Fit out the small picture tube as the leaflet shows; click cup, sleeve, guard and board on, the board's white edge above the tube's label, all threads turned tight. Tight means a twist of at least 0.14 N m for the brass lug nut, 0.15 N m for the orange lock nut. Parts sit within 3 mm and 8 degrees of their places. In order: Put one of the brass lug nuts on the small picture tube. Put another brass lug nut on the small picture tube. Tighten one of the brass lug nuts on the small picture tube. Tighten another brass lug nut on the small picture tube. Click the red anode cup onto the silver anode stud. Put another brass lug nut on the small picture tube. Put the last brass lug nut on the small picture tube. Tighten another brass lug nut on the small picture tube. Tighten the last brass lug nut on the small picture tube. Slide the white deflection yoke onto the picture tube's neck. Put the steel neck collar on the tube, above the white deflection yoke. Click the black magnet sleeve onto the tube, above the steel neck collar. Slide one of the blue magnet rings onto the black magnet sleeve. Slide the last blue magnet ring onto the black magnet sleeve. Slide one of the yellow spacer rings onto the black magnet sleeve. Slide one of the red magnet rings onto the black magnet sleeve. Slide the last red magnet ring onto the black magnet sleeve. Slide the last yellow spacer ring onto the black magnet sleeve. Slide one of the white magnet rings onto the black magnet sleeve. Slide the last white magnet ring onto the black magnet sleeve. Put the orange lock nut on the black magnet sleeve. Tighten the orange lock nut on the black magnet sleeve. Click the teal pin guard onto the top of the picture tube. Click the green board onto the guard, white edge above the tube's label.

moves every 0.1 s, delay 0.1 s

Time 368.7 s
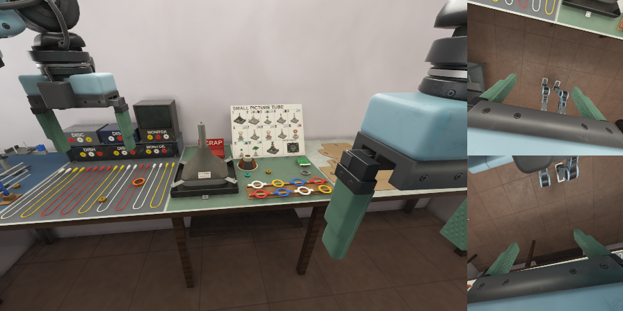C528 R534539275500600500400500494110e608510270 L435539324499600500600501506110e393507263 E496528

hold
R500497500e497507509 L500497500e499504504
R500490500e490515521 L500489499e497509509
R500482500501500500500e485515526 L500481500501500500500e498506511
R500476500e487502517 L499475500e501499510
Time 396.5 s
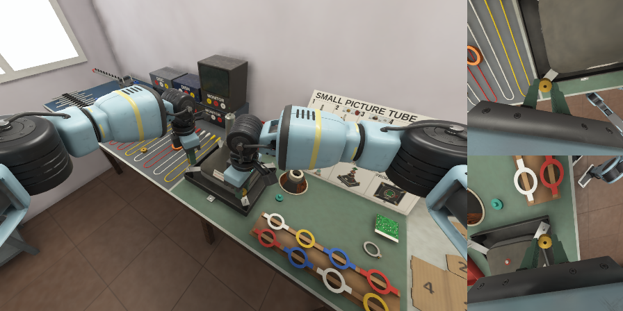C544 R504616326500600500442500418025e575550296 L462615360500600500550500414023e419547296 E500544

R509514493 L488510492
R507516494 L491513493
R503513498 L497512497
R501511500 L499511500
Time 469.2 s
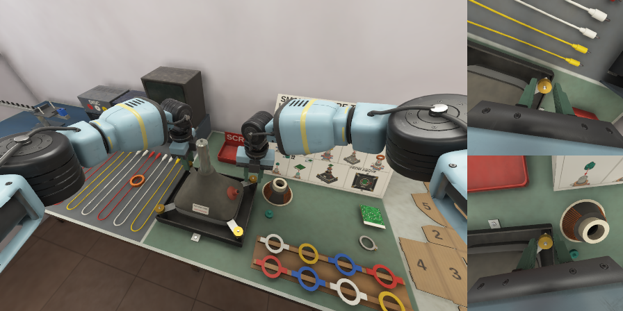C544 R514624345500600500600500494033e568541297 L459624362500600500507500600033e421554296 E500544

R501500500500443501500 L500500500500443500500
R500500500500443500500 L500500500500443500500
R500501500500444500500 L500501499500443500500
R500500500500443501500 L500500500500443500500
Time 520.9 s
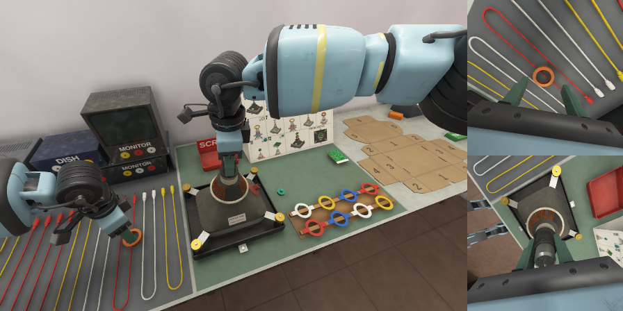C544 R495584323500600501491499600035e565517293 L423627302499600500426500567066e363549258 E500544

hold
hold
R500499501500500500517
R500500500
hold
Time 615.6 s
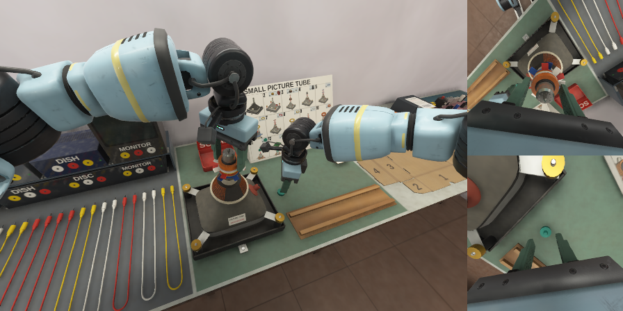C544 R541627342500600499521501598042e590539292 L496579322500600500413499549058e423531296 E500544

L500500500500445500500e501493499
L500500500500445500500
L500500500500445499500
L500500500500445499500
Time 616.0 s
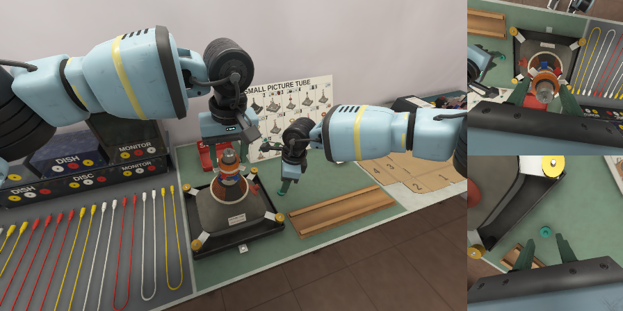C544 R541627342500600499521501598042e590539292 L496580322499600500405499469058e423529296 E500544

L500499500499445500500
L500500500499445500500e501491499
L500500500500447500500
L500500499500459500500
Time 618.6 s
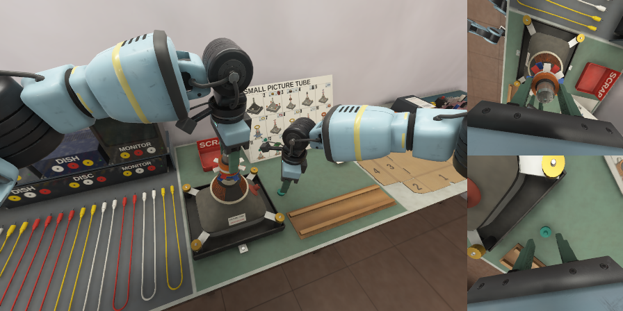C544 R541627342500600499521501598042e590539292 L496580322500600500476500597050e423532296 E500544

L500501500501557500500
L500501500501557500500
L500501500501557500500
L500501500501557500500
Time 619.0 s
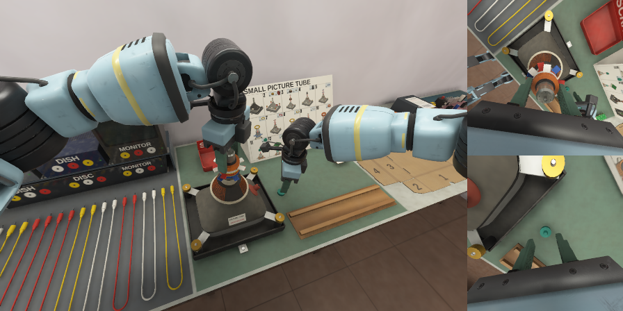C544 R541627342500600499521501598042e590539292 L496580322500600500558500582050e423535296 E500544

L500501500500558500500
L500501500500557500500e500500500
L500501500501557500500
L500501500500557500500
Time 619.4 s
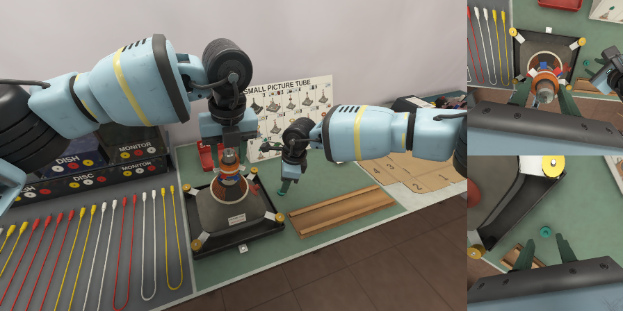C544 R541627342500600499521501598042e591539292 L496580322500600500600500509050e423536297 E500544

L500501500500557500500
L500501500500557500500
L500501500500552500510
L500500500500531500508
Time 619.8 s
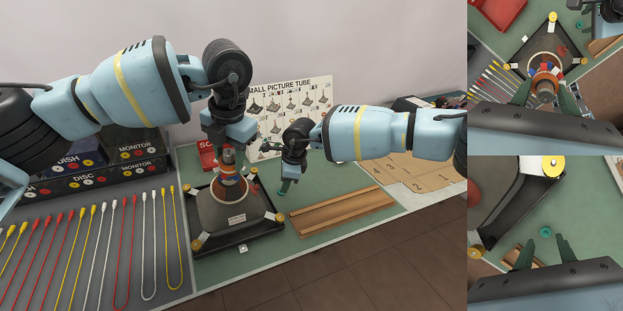C544 R541627342500600499521501598042e590539292 L496580322500600500572500431050e423537297 E500544

L500500500500505500500
L500500500500476500500
L500500500500454500500
L500500500500445500500
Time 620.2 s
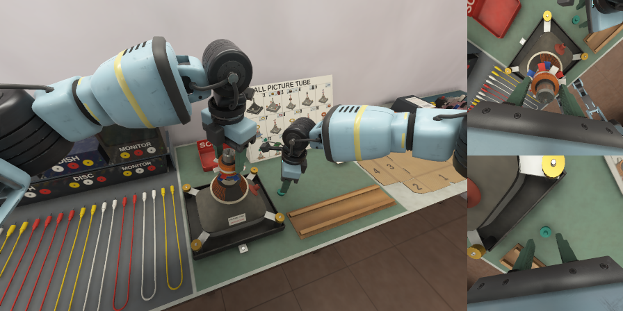C544 R541627342500600499521501598042e590539292 L496580322500600500578500437058e423537297 E500544

L500500500500443500500e498494499
L500500500500443500500
L500499500500443500500
L500499500500443499500
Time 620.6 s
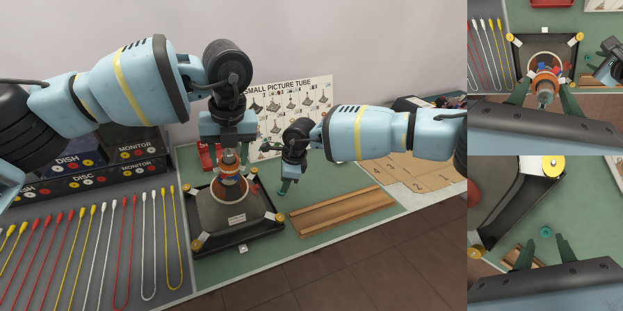C544 R541627341500600499521501598042e590539292 L496580322500600500599500517058e423535297 E500544

L500500500500443499500
L500501500500443500500
L500500500500443500500
L500500500500443500500
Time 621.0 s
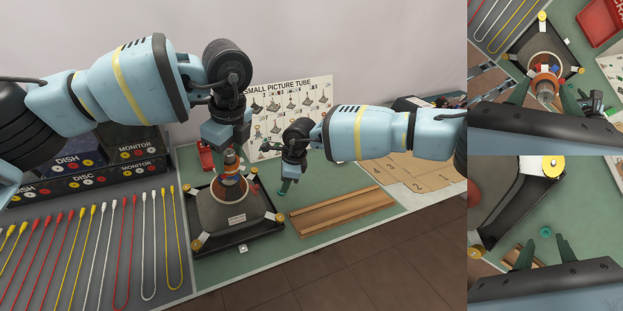C544 R541627341500600499521501598042e591539292 L496580322500600500551500586058e423534296 E500544

L500500500500443500500e500493499
L500500500500444500500
L500499500500444500500
L500500500500443499500
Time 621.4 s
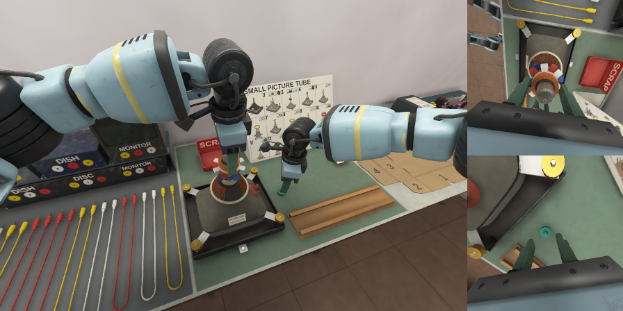C544 R541627342500600499521501598042e591539292 L496580322499600500469499595058e423532296 E500544

L500500500500443499500
L500500500500443500500
L500500500500445500500
L500500500500458500500
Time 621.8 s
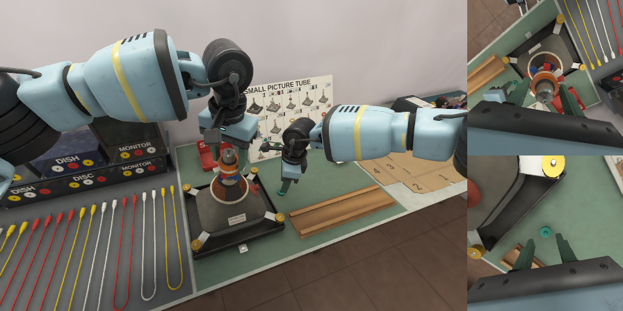C544 R541627341500600499521501598042e591539292 L496580322500600500408500538058e423531296 E500544

L500500500500472500488e499496499
L500500500500486500500
L500500500
hold
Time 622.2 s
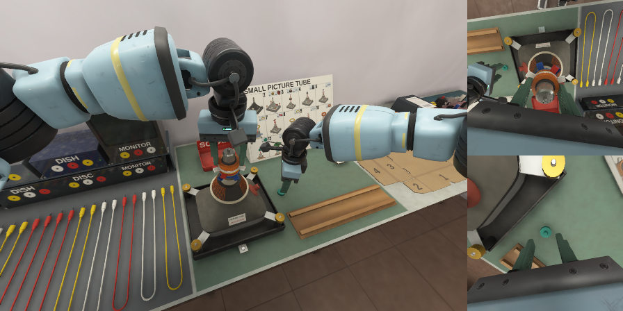C544 R541627341500600499521501598042e590539292 L496579322500600500400500503050e423529296 E500544

L500500500500501500500
hold
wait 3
L500500500500524500500
L500500500500548500500
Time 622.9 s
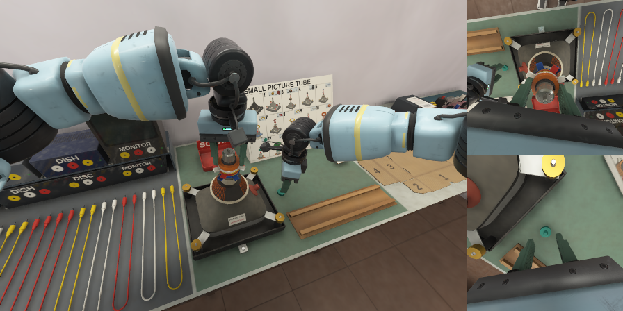C544 R541627341500600499521501598042e591539292 L496580322500600500400500508049e423530296 E500544

L500500500500556500500
L500500500500556500500
L500500500500556500500
L500500500500557500500e500500500
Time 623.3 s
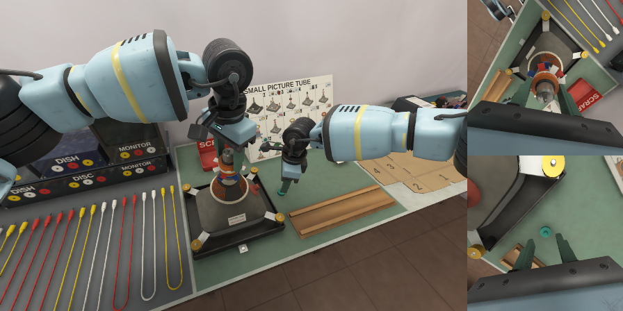C544 R541627341500600499521501598042e591539292 L496580322500600500440500580049e423532296 E500544

L500500500500557500500
L500500500500557500500
L500500500500556500500
L500500500501556500500
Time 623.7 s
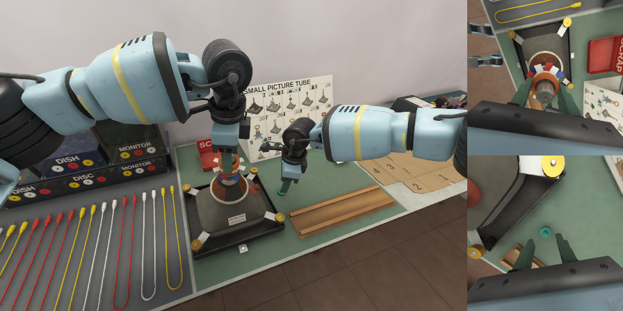C544 R541627341500600499521501598042e590539292 L496580322500600500521500598049e423533296 E500544

L500500500501557500500
L500500500500555500500
L500500500501543500500
L500500500501531500500
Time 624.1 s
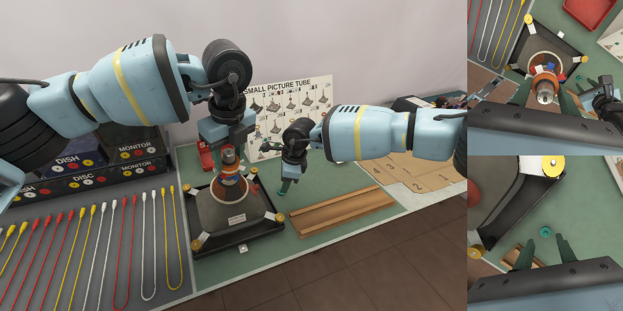C544 R541627341500600499521501598042e590539292 L496580322500600500586500552049e423535296 E500544

L500500500500525500500
L500500500500524500500
L500500500500525500500
L500500500500523500500
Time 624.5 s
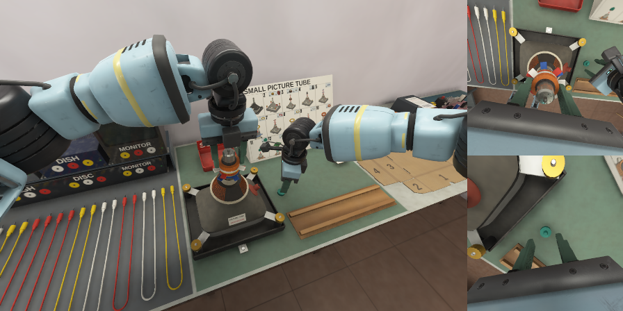C544 R541627341500600499521501598042e590539292 L496580322500600500599500516050e423536297 E500544

L500500500500514500500
hold
L500500500500502500500
hold
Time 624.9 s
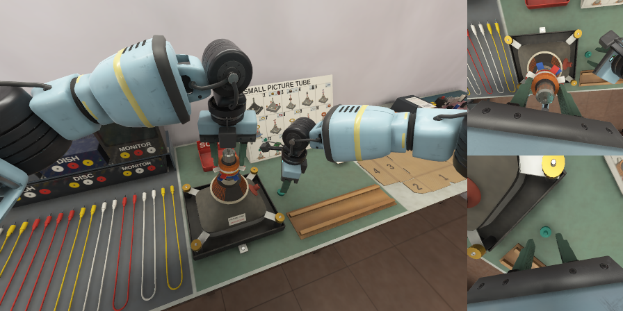C544 R541627341500600499521501598042e590539292 L496580322500600500600500500049e423536297 E500544

L500500500500501500517
hold
hold
hold
hold
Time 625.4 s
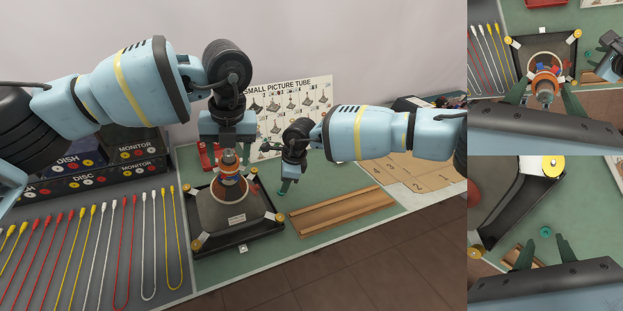C544 R541627341500600499521501598042e591539292 L496580322500600500600500499066e423536297 E500544

hold
L500483500
L498466500
L491459497500498500500e494474495
L481462492500496500500e482468491
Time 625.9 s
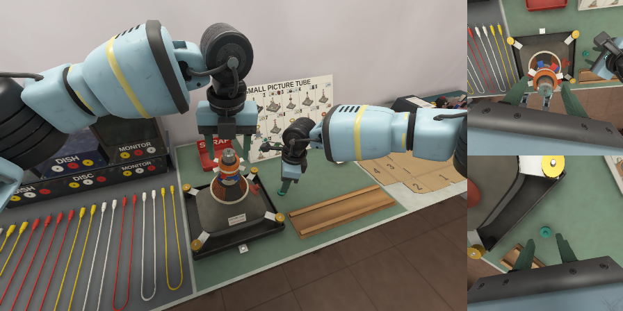C544 R541627341500600499521501598042e591539292 L496573322500600500600500499066e424533296 E500544

Re500499500 L464472485500494500500e464475487
L450484480500493500500e450490484
L443495477499493500500e444502481
L442500476500493500500e442505476
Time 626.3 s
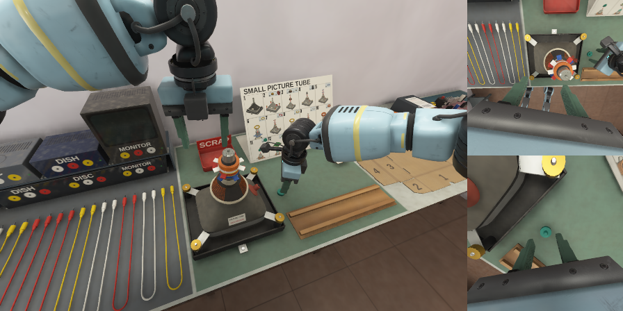C544 R541628341500600499521501598042e590539292 L481560317500600500600500507066e409523291 E500544

L443511477500492500500e445510473
L445519478499492500500e448515470
L446524478499493500500e451519467
L446524478499493501500e453518462
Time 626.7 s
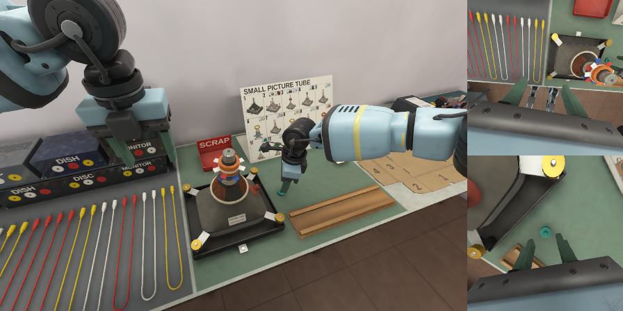C544 R541627341500600499521501598042e590539292 L457564307501600501598499518066e385527279 E500544

L446524478499493501500e455516455
L447525478499493501500
L448523478500493500500
L450522480500493500500
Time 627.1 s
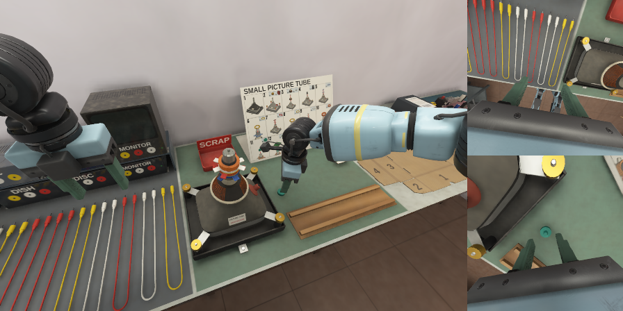C544 R541627341500600500521500598042e590539292 L433575298500600500596500529066e366535261 E500544

L459519483500494501500
L470514487500496501500
L484507494
L495502499499499500500
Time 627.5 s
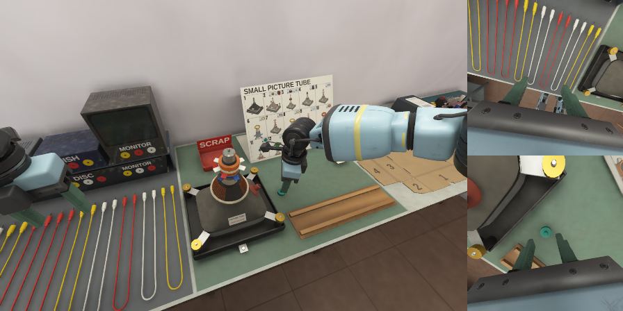C544 R541627341500600499521501598042e590539292 L415583290500600501593499537066e356541241 E500544

hold
L500500500
R500502500
R500512501501501500500
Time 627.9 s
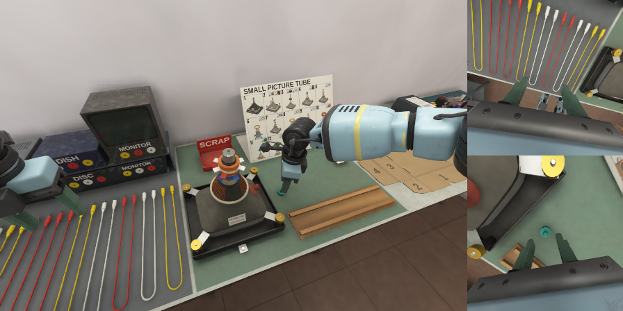C544 R541627341500600499521501598042e590539292 L413584290500600500593500538066e355541239 E500544

R500523501
R500526501
R500522501
R500512500
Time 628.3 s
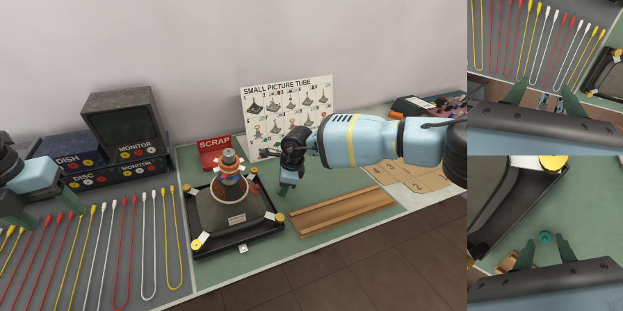C544 R541635342500600500521500598042e589543293 L413583290500600500593500538066e355541239 E500544

hold
R500500500
R500500500500500500471
hold
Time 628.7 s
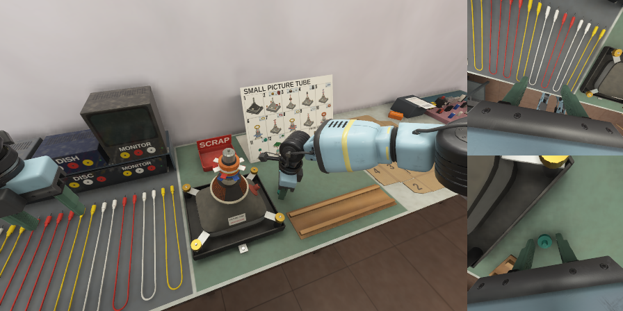C544 R541638342500600500521500598042e588545293 L413583290500600500593500538066e355541239 E500544

hold
hold
hold
hold
R500483500500498500500
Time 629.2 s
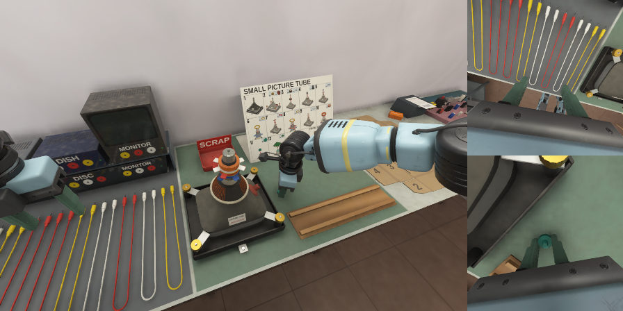C544 R541638342500600500522500598025e588545293 L413583290500600500593500538066e355541239 E500544

R498464499500496500500
R490452496500493500500
R482450491500491500500
R477447490500490500500
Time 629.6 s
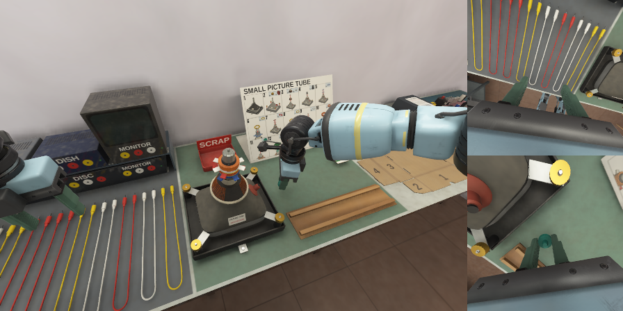C544 R538622341500600501514499599025e590538292 L413583290500600500593500538066e355541240 E500544

R476447490500489500500
R476448490499489500500e490472498 Le500501500
R476449489499490500500e489472497
R474449489500490500500e486475498
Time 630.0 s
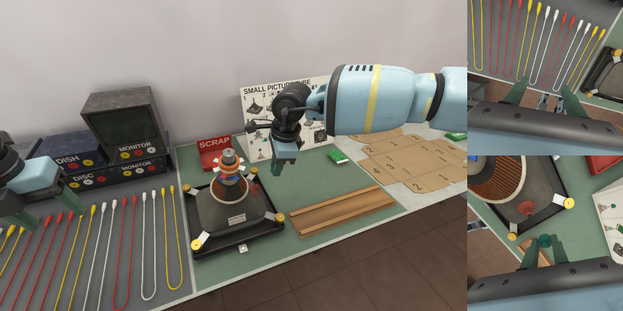C544 R527599336500600500498500600025e588526291 L413584290500600500593500538066e355541240 E500544

R472450488500489500500e484475497
R470452487500489500500
R468454486500489500500
R467456486500490500500
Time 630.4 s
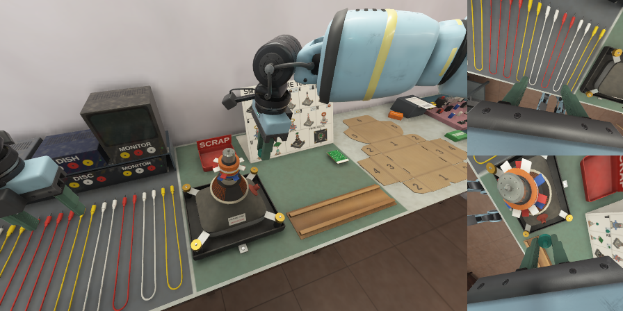C544 R515578331500600501482499598025e582515290 L413584290500600500593500538066e355541240 E500544

R468459487500490500500
R472475488500491500500
R477493490500493500500
R487501495
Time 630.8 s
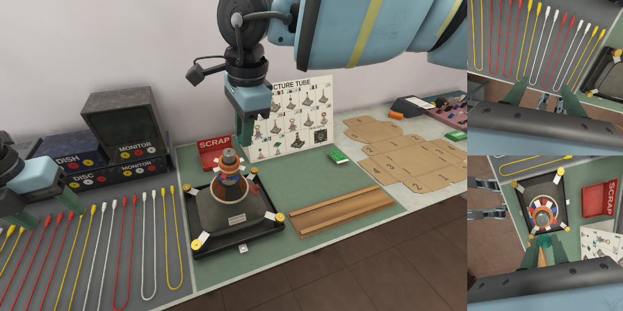C544 R502564325500600501468499595025e572508289 L413584290500600500593500538066e355541240 E500544

R496501499
hold
hold
hold
hold
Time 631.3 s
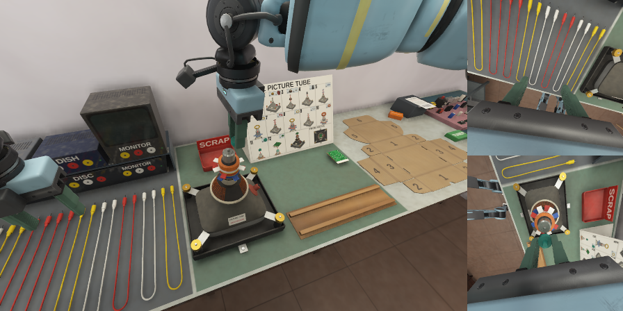C544 R499564324500600501466499594025e569508289 L413583290500600500593500538066e355541240 E500544

hold
R492506498499500500500
R485511497
R487513498500499499500
R495512500
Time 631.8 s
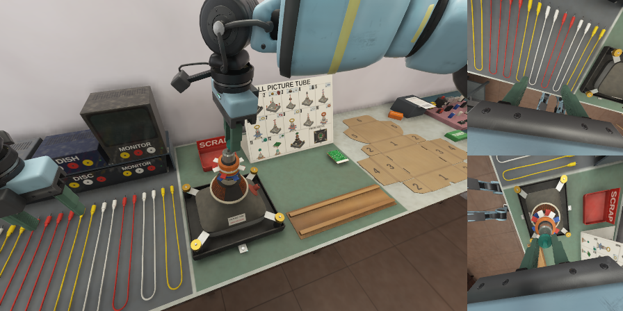C544 R496566323500600500466500594025e566509290 L413583290500600500593500538066e355541240 E500544

R500510500500500500500
R501507500
R501510500
R501512500e499502501
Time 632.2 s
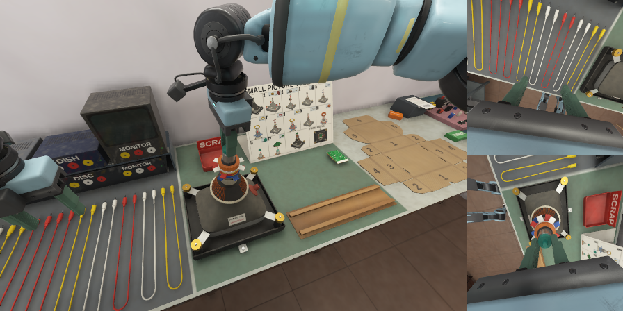C544 R495569323500600500466500594025e565511291 L413583290500600500593500538066e355541240 E500544

R501513500
hold
hold
R501513500
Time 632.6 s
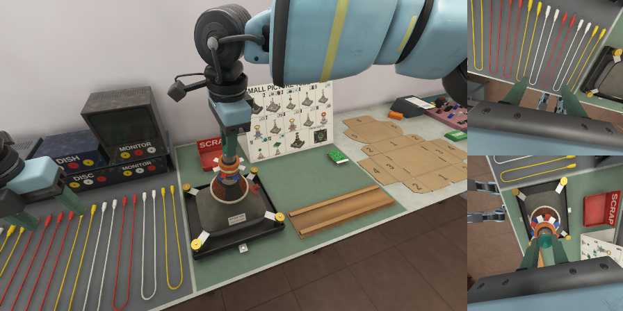C544 R495569324500600501466499594025e565510291 L413584290500600500593500538066e355541240 E500544

R501514500
R501514500
R500515500
hold
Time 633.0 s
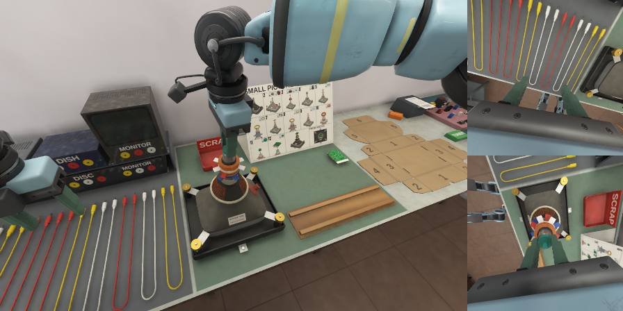C544 R495570324500600501466499594024e565510291 L413583290500600500593500538066e355541240 E500544

hold
R501512500
R501509500
R500506500
R500504500
R500501500
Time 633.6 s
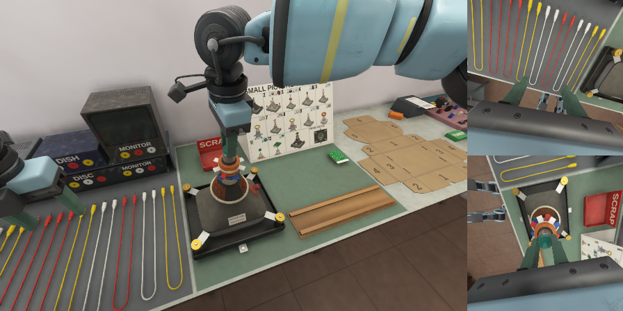C544 R495570323500600501466500594024e565510291 L413583290500600500593500538066e355541240 E500544

R500498500
hold
hold
R500499500499500500519
R500500500
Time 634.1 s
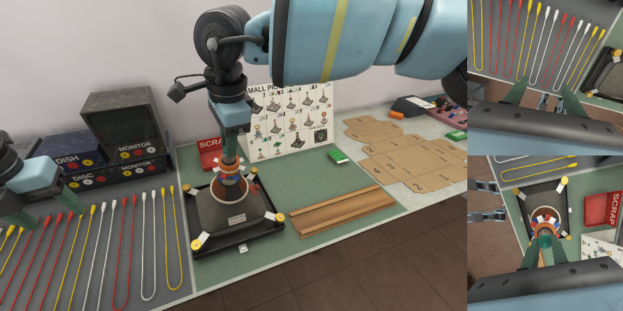C544 R495570323500600500466500594024e565510291 L413583290500600500593500538066e355541239 E500544

hold
hold
hold
hold
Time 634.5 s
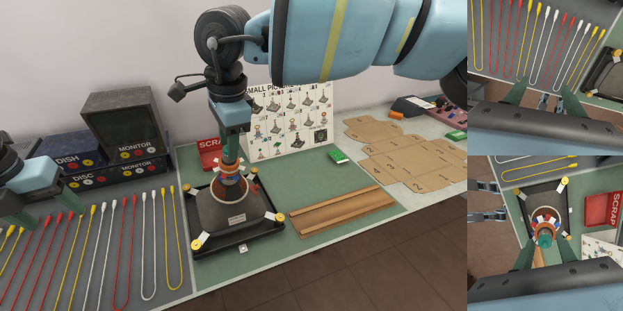C544 R495570323500600499466501594043e565510291 L413583290500600500593500538066e355541239 E500544

hold
R505486500500505500535
R514475501500511500500
R533490502500516500500
R551514503500519500500e544499493
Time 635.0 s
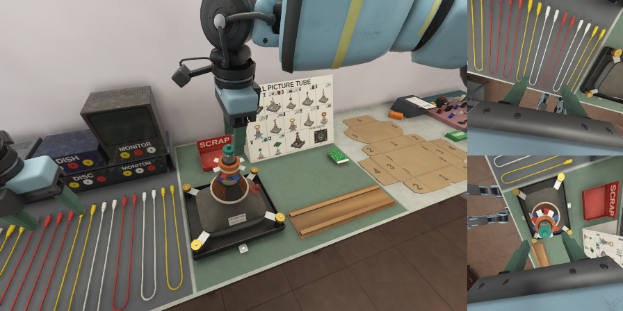C544 R499563323500600500476500597071e567508289 L413583290501600500593500538066e355541240 E500544

R559525504500521500500e550504491
R559524504500521500500e547506489
R558525503500520499500
R558524504500520499500
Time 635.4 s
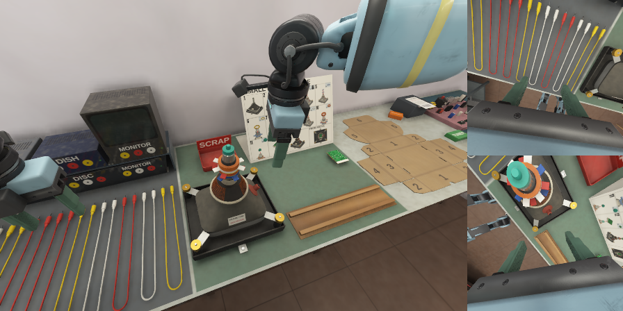C544 R524574325500600500508500600078e587509285 L413584290500600500593500538066e355541239 E500544

R559524503500521500500
R559525503500521500500e539512481
R558525504499521500500e534512481
R558524504500521500500e532515481
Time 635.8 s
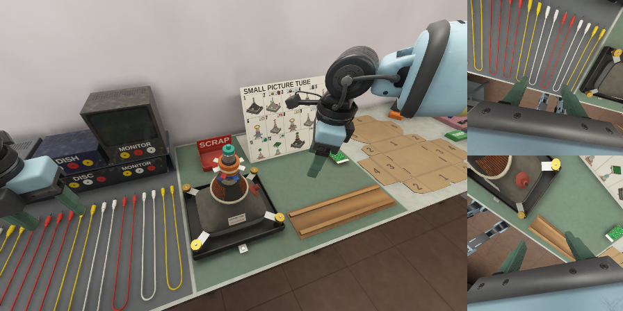C544 R550584326500600500539500592078e606514278 L413583290500600500593500538066e355541239 E500544

R558524504500521499500e531515479
R558524503500520499500e527515480
R558524504500520500500e527521479
R559524504500521500500e525525480
